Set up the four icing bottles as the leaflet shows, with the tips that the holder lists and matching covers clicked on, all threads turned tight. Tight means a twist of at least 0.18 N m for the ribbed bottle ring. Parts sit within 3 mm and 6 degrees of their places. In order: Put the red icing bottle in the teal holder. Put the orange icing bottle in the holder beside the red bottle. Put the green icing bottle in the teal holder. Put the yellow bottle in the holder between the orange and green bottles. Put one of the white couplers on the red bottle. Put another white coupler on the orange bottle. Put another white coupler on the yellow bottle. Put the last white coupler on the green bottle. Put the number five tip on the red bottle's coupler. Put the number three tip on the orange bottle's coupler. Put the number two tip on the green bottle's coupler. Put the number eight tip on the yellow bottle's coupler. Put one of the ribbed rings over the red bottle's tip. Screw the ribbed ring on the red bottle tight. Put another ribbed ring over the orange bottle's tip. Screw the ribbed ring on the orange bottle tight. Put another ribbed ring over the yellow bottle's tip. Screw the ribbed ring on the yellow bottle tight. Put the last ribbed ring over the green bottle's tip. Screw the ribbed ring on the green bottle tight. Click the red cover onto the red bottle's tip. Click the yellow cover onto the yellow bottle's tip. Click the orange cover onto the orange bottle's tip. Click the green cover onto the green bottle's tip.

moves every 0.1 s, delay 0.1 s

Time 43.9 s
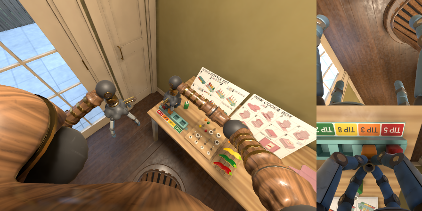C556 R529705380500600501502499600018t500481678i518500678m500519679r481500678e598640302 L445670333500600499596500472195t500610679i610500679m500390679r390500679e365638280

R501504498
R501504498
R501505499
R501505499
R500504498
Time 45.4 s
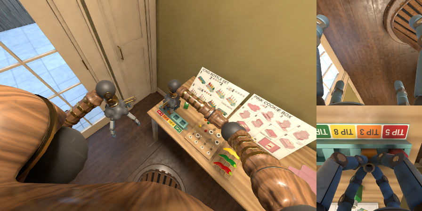C556 R529713381500600501502499600018t500481678i518500678m500519679r481500678e597642301 L445670333500600499596500472195t500610679i610500679m500390679r390500679e365638280

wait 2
Ri480499489m500479487r519500489
Rt500507496i490500495m500490494r509500495
Rt500499500i499500500m500500501r500500501
Ri501500500m500501500r499500500
Rt500498500i502500500m500501500r499500500
Ri502500499m500502499r498500499
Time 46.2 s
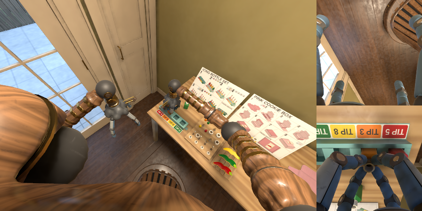C556 R529712381500600501502499600022t500479679i520500679m500521679r479500679e597642301 L445670333500600499596500472195t500610679i610500679m500390679r390500679e365638280

Rt500497499i503500499m500503499r497500499
R501495499t500493500i508500500m500508500r491500500
R502488499r493500500
R506481501r496500501
R512478504500499500500t500498500m500502500
R523483510500494500500t500499500
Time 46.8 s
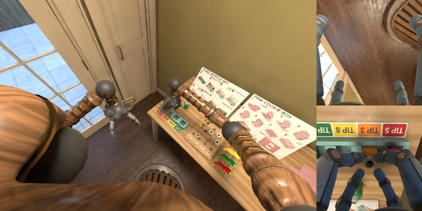C556 R530708381500600501502499600036t500472679i528500678m500528679r471500678e598641301 L445670333500600499596500472195t500610679i610500679m500390679r390500679e365638280

R535490516499488500500
R543496520499481500500e519481508
R547499522500476500500e520479508
R548500522500475500500e518480507
R546501521500476500500e514481507
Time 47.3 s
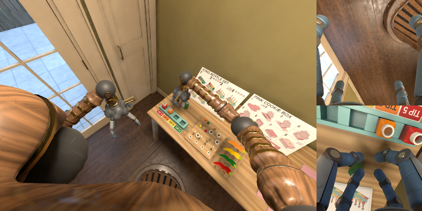C556 R549703391500600500474500596037t500471679i528500679m500529679r472500679e607633304 L445670333500600499596500472195t500610679i610500679m500390679r390500679e365638280

R538504518500483500500
R529507513500490500500
R517510506
R507509502
R502505499501500499500
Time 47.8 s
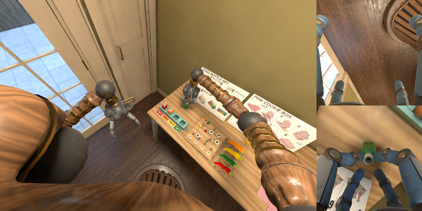C556 R567707400500600499448501585037t500471679i528500679m500529679r472500679e611627306 L445670333500600499596500472195t500610679i610500679m500390679r390500679e364638279

hold
hold
hold
R500502499
R500505499
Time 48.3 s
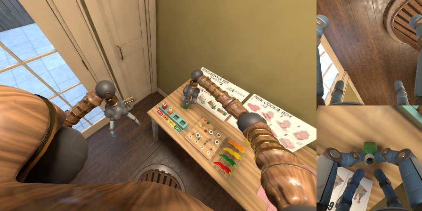C556 R567708400501600500448501585037t500471679i528500679m500529679r472500679e611628306 L445670333500600499596500472195t500610679i610500679m500390679r390500679e364638280

R500509498
R500512498501500501500
R500510498
R501506499
R501502499
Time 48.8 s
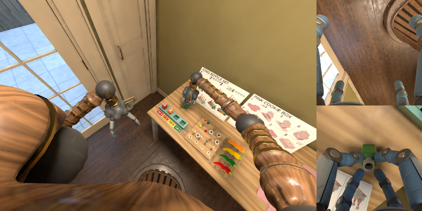C556 R567714400500600500448500585037t500471679i528500679m500529679r472500679e610630305 L445670333500600499596500472195t500610679i610500679m500390679r390500679e365638279

hold
hold
Rt500505500i496500500m500496500r505500500
hold
Ri495500500m500495500r505500500
Rt500505500i495500500m500495500r505500500
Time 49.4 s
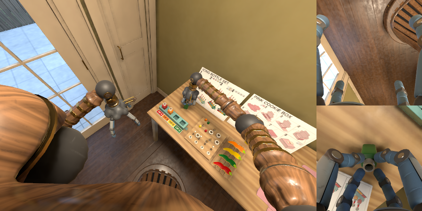C556 R567714400500600500448500585032t500475679i526500679m500527679r474500679e610630305 L445670333500600499596500472195t500610679i610500679m500390679r390500679e364638280

R501499499500501500500i495500500m500495500r505500500
Rt500505500i495500500m500495500r505500500
Rt500499500i495500500m500495500r506500500
Rt500499500i499500500m500495500r501500500
Rt500506497i492500496m500492496r509500495
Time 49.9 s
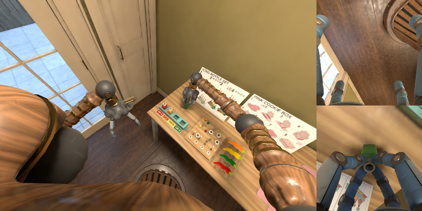C556 R567714400500600500449500586021t500479679i521500679m500521679r480500680e609630305 L445670333500600499596500472195t500610679i610500679m500390679r390500679e364638280

R500499498t500512494i484500491m500485491r517501490
R500496497t500517491i477501486m500479486r523501486
R500490495500499500500t500515492
R498484489
R495480480500502500500i479500487e513500492
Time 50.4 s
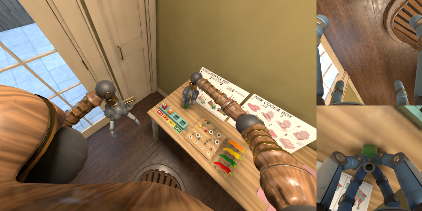C556 R567713399500600500448500585018t500481678i519500678m500519678r481500679e610630304 L445670333500600499596500472195t500610679i610500679m500390679r390500679e364638279

R492481470500508500500
R490483465500513501500
R489486462499516501500
R489487461499517500500e505516480
R489489461499518500500e503516480
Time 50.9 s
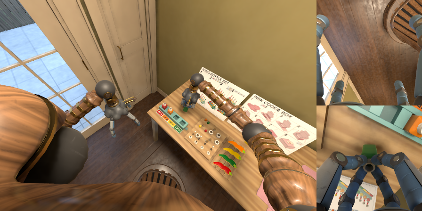C556 R562703384499600501464499593018t500481678i519500678m500519678r481500679e618636294 L445670333500600499596500472195t500610679i610500679m500390679r390500679e364638280

R489490461499518500500e500518479
R489492460499517500500e497520479
R489494461499515500500e502513482
R490499466499510500500e508503489
R492504473498505500500e511496494
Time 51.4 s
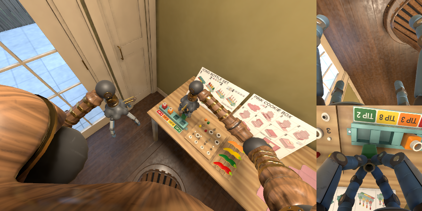C556 R556698363500600502495498600018t500481678i519500678m500519678r481500679e620646281 L445670333500600499596500472195t500610679i610500679m500390679r390500679e365638280

R496508483e509494499
R499508493e507494502
R500505497e503496502
Re501498501
hold
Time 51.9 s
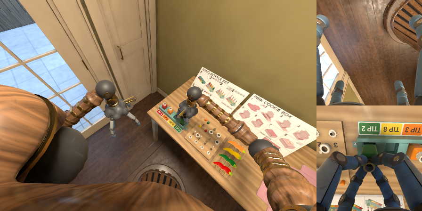C556 R553702355500600500500500600018t500481678i519500678m500519678r481500679e624644279 L445670333500600499596500472195t500610679i610500679m500390679r390500679e364638280

hold
R501499499
R501501499i479501488m500480488
R501503499
R501504499
R501504498
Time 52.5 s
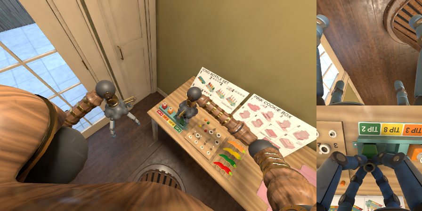C556 R554703355500600500500500600018t500481678i519500678m500519678r481500679e624645279 L445670333500600499596500472195t500610679i610500679m500390679r390500679e364638280

R501504498
R501505499
R501505499
R501504499
R501504499
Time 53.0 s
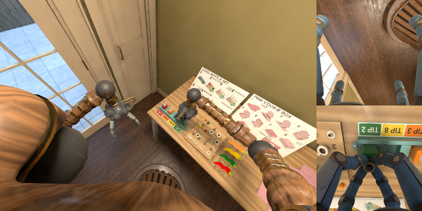C556 R554706355500600500500500600018t500481678i519500678m500519678r481500679e623646278 L445670333500600499596500472195t500610679i610500679m500390679r390500679e364638280

R500505498
R500505498
R501504499
R501504499t500515492r521502487
R500504499
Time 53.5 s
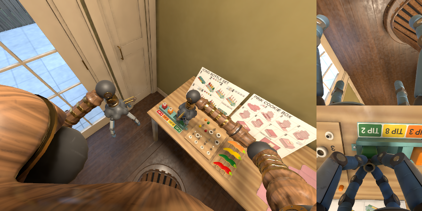C556 R554709355500600500500500600018t500481678i519500678m500519678r481500679e623647277 L445670333500600499596500472195t500610679i610500679m500390679r390500679e364638280

R501505499
R501505498
R501504498
R501504499501500500500
R501505499
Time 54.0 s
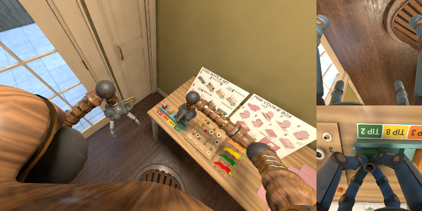C556 R554712355500600500500500600018t500482678i519501678m500519678r482501679e622648276 L445670333500600499596500472195t500610679i610500679m500390679r390500679e365638280

R501504499
R501499499
hold
hold
hold
